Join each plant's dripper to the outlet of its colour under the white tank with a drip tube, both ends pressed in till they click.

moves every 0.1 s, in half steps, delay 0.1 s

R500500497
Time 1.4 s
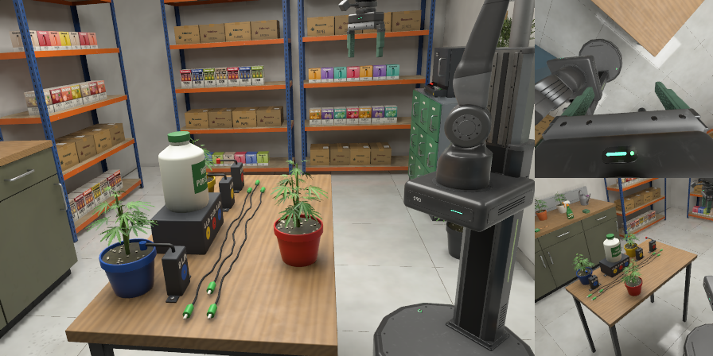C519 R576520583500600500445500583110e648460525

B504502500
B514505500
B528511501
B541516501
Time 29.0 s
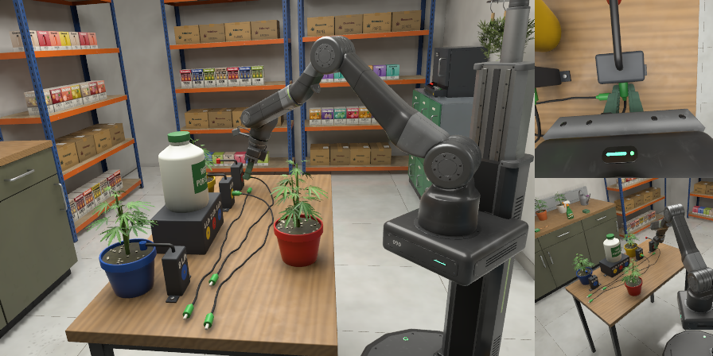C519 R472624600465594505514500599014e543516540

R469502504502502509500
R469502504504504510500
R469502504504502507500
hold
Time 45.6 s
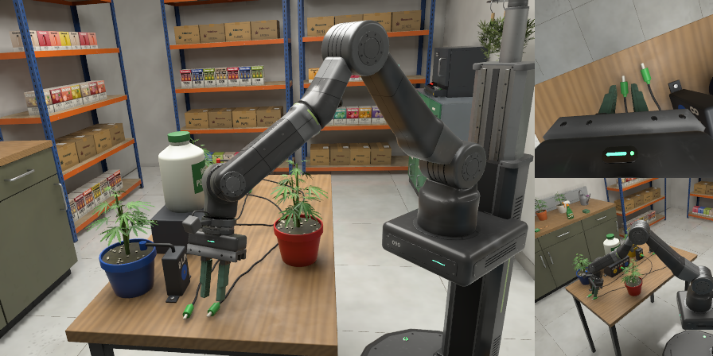C519 R463625418486594469409500541025e541510454

R501536501
R503530500
R501516499
hold
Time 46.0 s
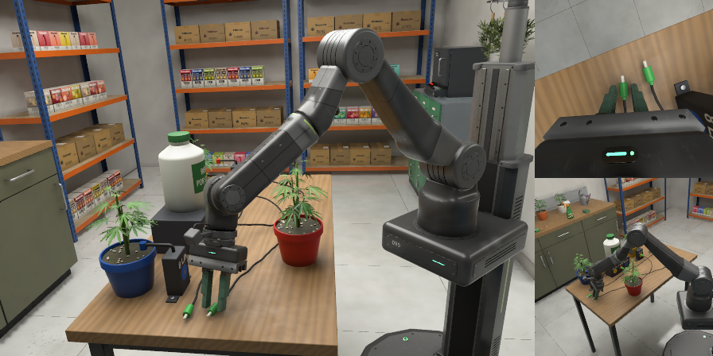C519 R463632418486594469409500541025e538514453

R501500501500498500475
hold
R501500501
hold
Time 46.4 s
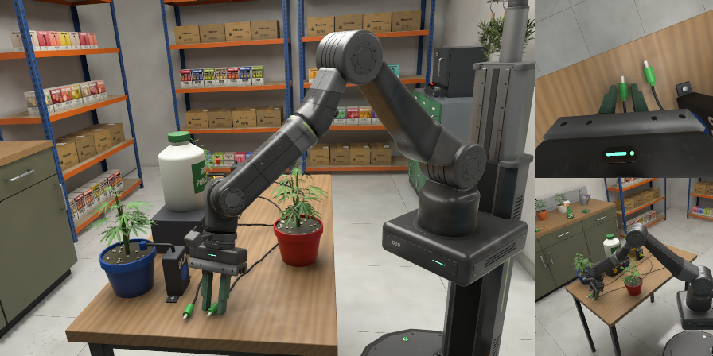C519 R463633418486594469408500540025e537514453

hold
hold
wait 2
R501472504
R501444513
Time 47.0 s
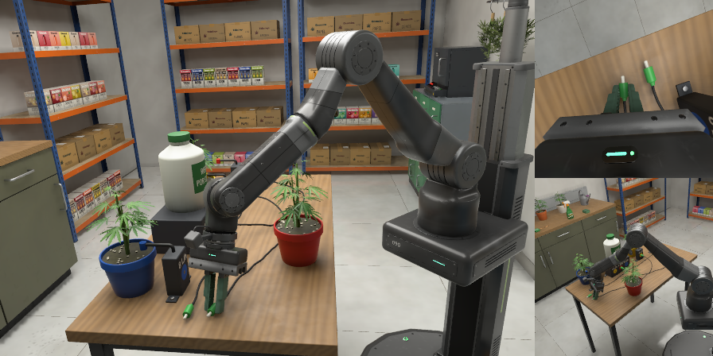C519 R463632418487594469408500540014e537514453

R500428540
R502430568
R500448594
R499470608
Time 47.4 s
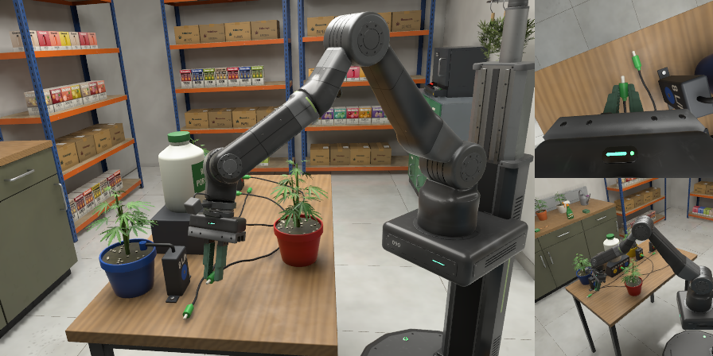C519 R462618429486594469408500540014e542506460

R502484605
R509492591499504499500
R508496573493520495500
R508500560488536492500
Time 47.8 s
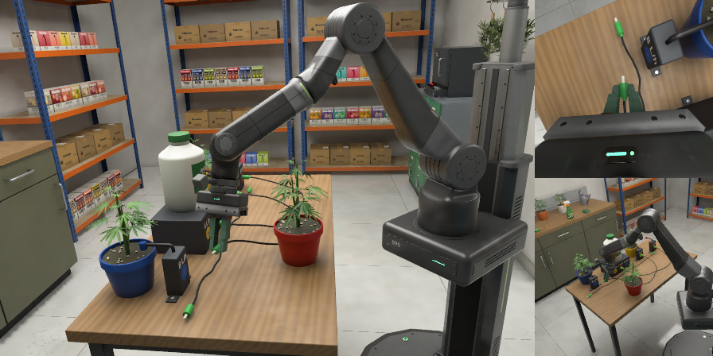C519 R463615450486594468410501543014e544501472

R508498554484546491500
R507498553479552489500
R505500554479552489500
R502500554481552488500
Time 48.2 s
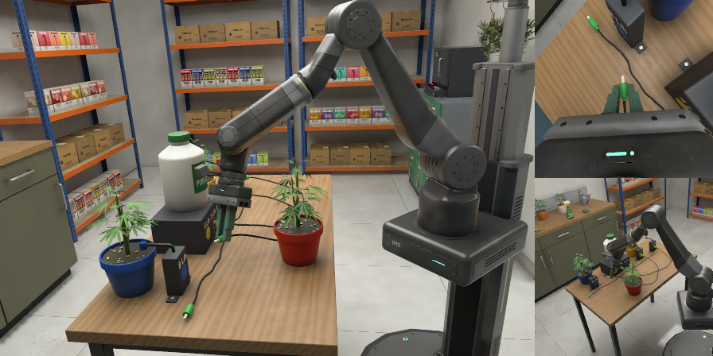C519 R464615462480590461431516571014e545499480

R504500555481552488500
R504500555479552489500
R502502554481552490500
R502504554479552489500
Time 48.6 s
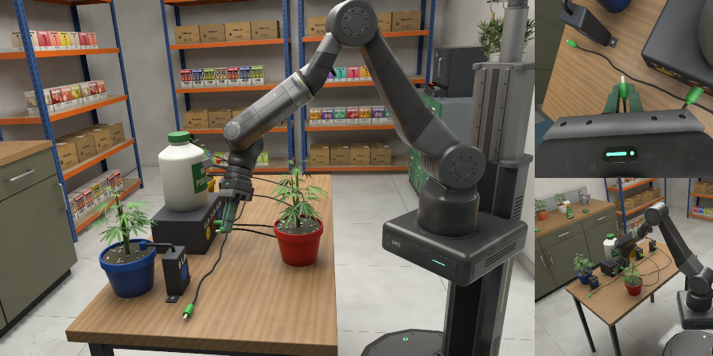C519 R465616475471586457465533588014e545498488

R500508554479552489500
R496514549482550489500
R487528525486542491500
R483536499489528494500
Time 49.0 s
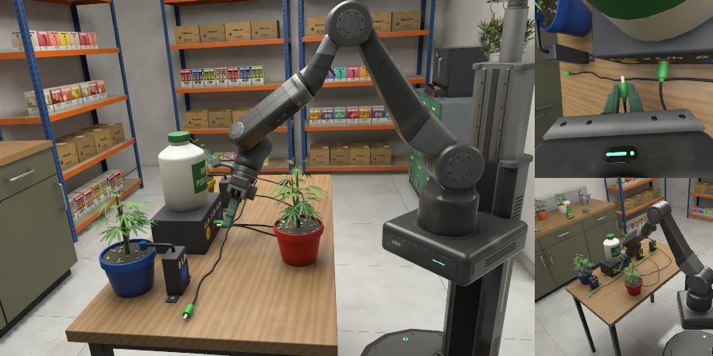C519 R464619486462582458503547588014e545498495

R489524491495514497500
R496508496
hold
hold
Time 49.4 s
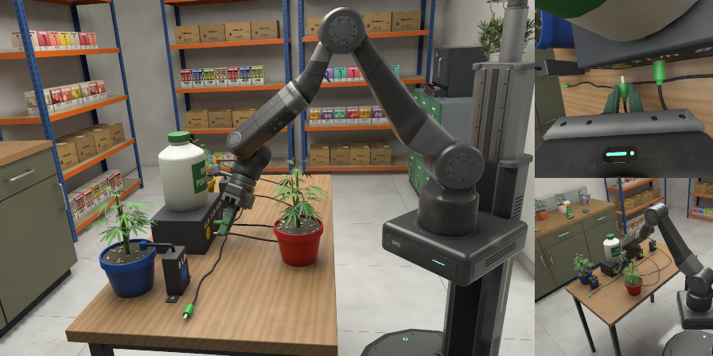C519 R461624485460582459513550586014e541501495

R492498499500500503500
R483496502
R481498503
R486498502
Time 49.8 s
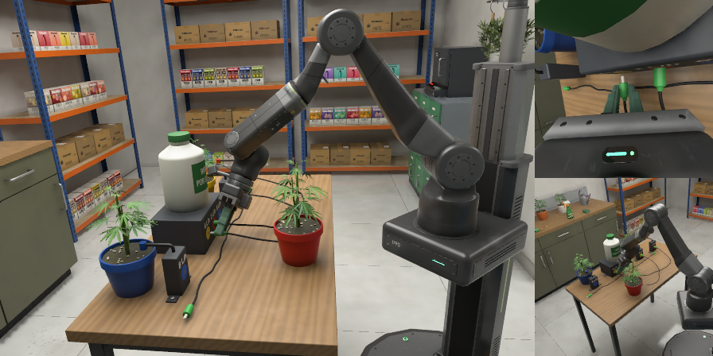C519 R458623485459581458513550586014e540502495

R487498501501502501500
R487498501
R480498502501502504500
R473498503500502506500
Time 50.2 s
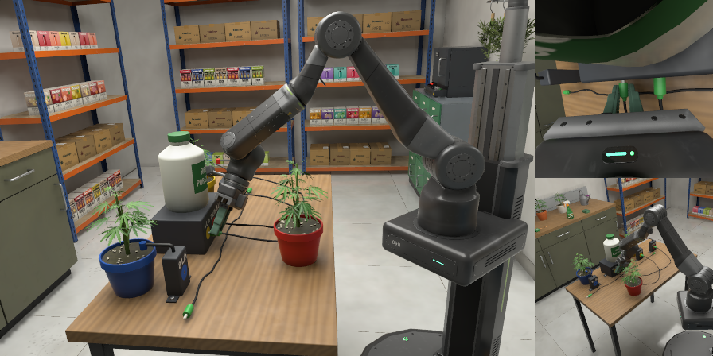C519 R456623485459581459513550586014e539503495

R469498504501502507500
R471500504502502509500
R470500502501506510500
hold
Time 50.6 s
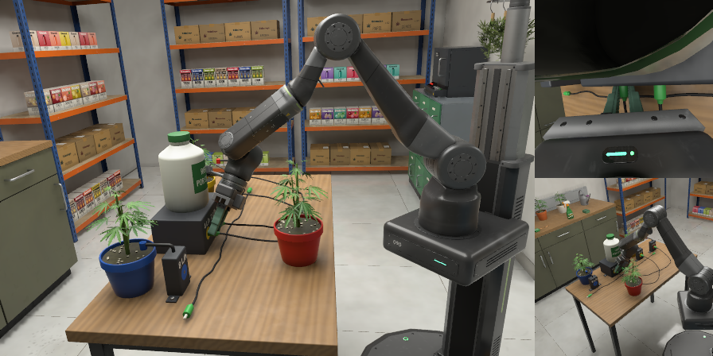C519 R454623486458581459512550586014e537505495

R470498502501506507500
R470498502501504504500
R470498502501504507500
R473500503
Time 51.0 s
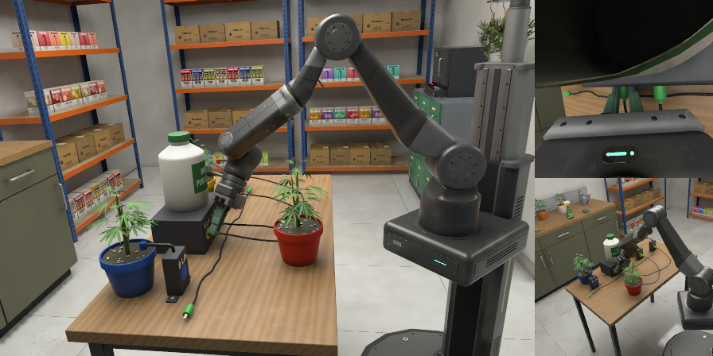C519 R454623486459581459513550586014e537505495

R483498502501504507500
R494498500500502503500
R501498499500500500500
R506498500
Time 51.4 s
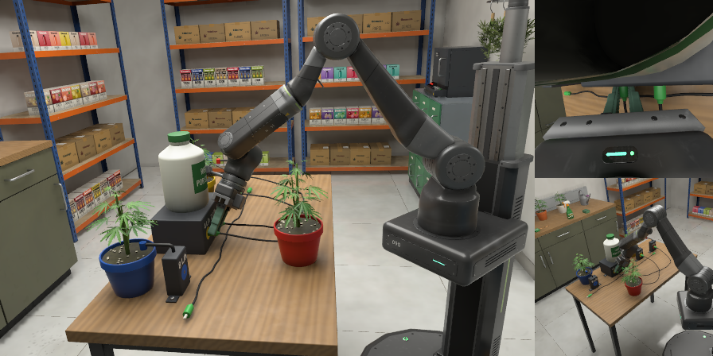C519 R454623486459581458513550585014e538504495

R506498500
hold
hold
R506498500501500499511
hold
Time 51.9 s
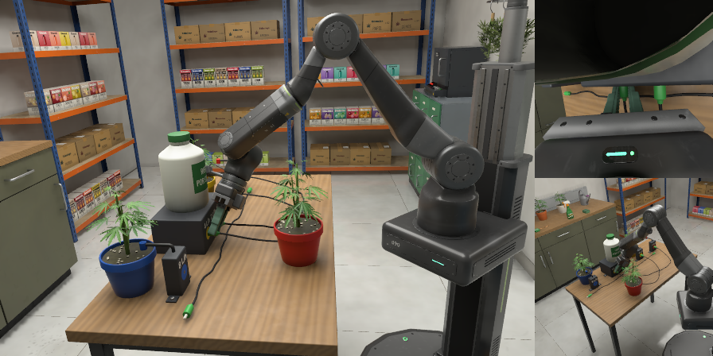C519 R454623486459581458513550586014e538504495

hold
hold
hold
hold
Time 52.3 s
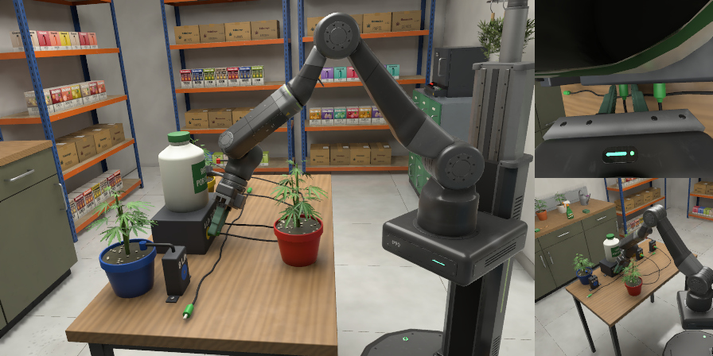C519 R455623486459582459513550586025e538504495

R510484505500498500500
R520462517501496501500
R536452516504482504540
R549460502511462509540
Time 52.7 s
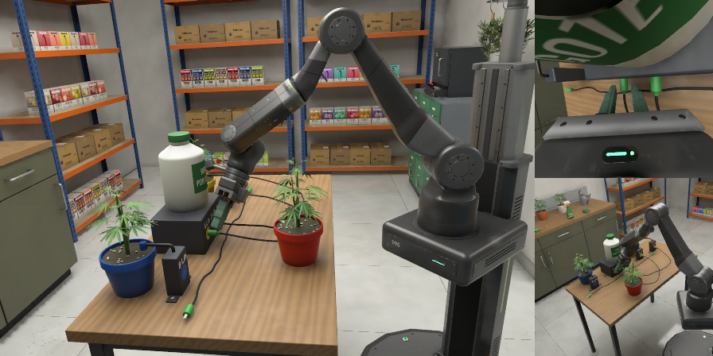C519 R458618488460582458510549587025e541501496

R548476476516448512540
R535488453518442514540
R523496439518442511540
R515500436516444512533
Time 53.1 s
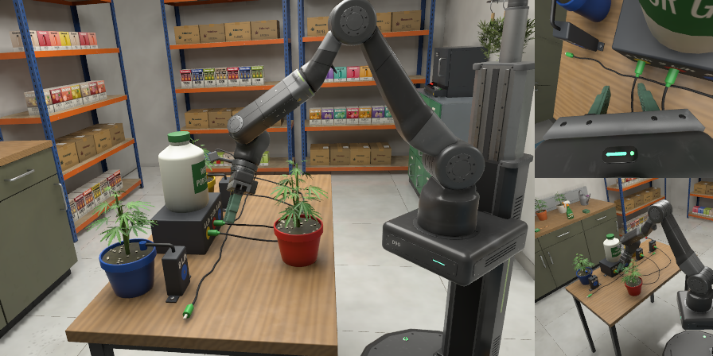C519 R466614481470584454471538588059e547496494

R511502434518444514500
R508502434518444514500
R507500432516444512500
R505502437516444512500
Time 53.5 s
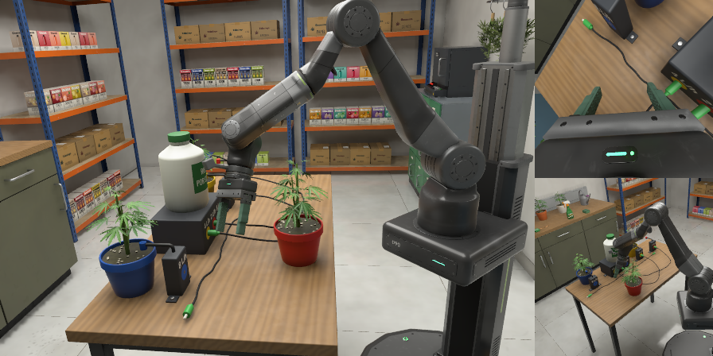C519 R468615467481587455433522571081e546497486

R502502436518444514500
R500500436518444514500
R498500438516444512500
R495502437516446512500
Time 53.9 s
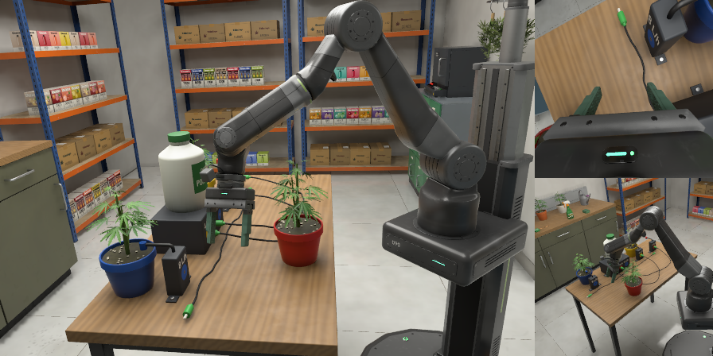C519 R468615453491592461408507538081e544500477

R490504431512458511500
R485510420
R477522411501496501500
R470530403
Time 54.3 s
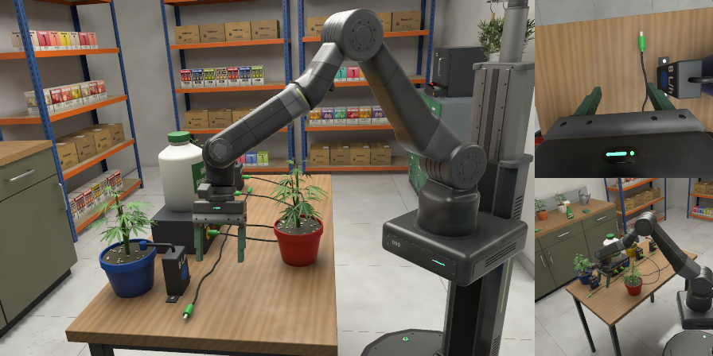C519 R464617437495594466401500514081e541504467

R470534409
R475530423
R485520449
R494508478
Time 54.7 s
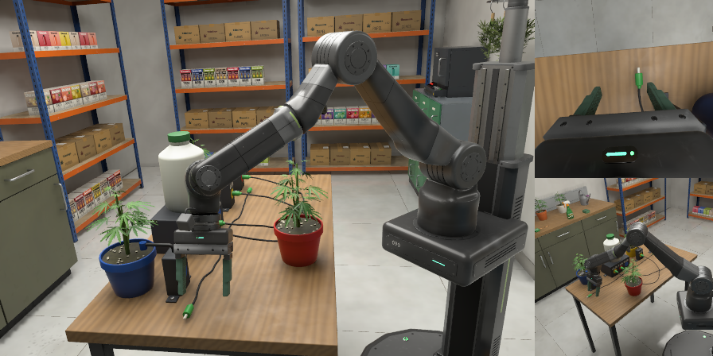C519 R458625418495594467401500514081e536514456

R500498497
hold
hold
R501516501
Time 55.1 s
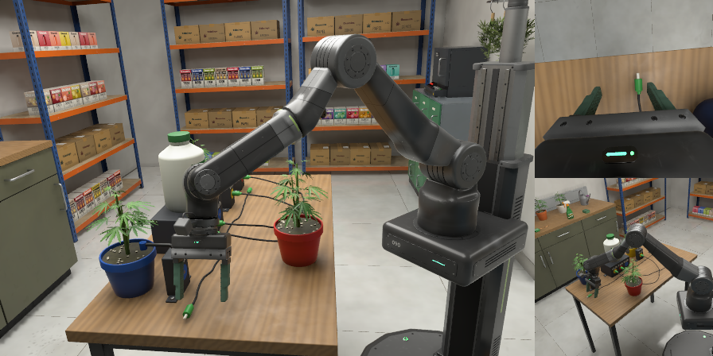C519 R457625417495594466401500514081e535516455

R501532501500502500500
R503536500
R501528499
R501516501
